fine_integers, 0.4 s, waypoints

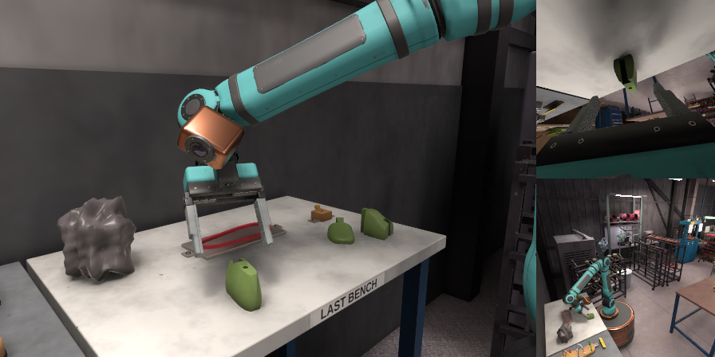R 275 438 80, -63 2 -77, -3 -100 0, 93. Camera -236 592 287, 91 -37 -20, -38 -93 -1
27451,43781,8021,-29476,350,10511,9268

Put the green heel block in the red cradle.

28024,43287,7444,-29335,-1745,12392,9268
